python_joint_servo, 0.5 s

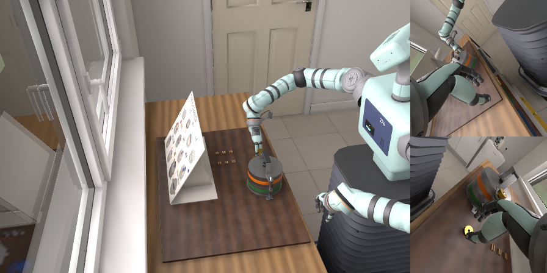R joints 39 67 -41 97 123 -73 -39, 452 -263 861, -1 0 -100, 14 99 0, 36, tips 13 15 105, 20 64 106, 5 64 105. L joints 65 93 -69 130 129 -52 -32, 351 217 966, 0 0 -100, -9 100 0, 30, tips 13 -18 105, 20 -60 105, 5 -61 105. Torso joints 256. Base. Camera 817 1014 1954, -8 -79 -61, -99 14 -4
right.servo_j([0.684, 1.163, -0.724, 1.686, 2.155, -1.267, -0.687])
right.gripper.move(0.036)
right.move_thumb(0.013, 0.015, 0.105)
right.move_index(0.020, 0.064, 0.106)
right.move_middle(0.005, 0.064, 0.105)
left.servo_j([1.140, 1.615, -1.202, 2.264, 2.249, -0.902, -0.560])
left.gripper.move(0.030)
left.move_thumb(0.013, -0.018, 0.105)
left.move_index(0.020, -0.060, 0.105)
left.move_middle(0.005, -0.061, 0.105)
torso.move(0.256)
base.move(0.000, 0.000, 0.000)

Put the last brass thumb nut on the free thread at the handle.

right.servo_j([0.688, 1.131, -0.731, 1.643, 2.132, -1.263, -0.711])
right.move_middle(0.005, 0.064, 0.106)
left.servo_j([1.139, 1.615, -1.202, 2.265, 2.250, -0.901, -0.561])
